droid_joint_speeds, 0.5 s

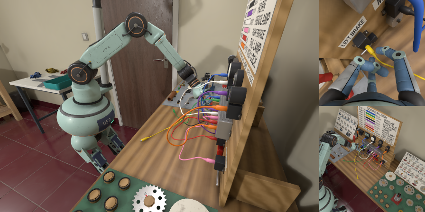R joints -26 43 90 -90 35 -87, 654 180 911, 70 -26 -67, -71 -25 -65, 28, tips 0 28 103, 16 10 146, -17 9 147. Torso joints 268. Base. Camera 658 -554 1305, -35 80 -48, 92 38 -4

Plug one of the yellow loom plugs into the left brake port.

[0.00, 0.00, 0.00, 0.00, 0.00, 0.00, 0.96, 0.000, 0.000, 0.000, -0.039, -0.022, -0.024, 0.041, -0.022, -0.022, 0.000, 0.000, 0.000, 0.000]
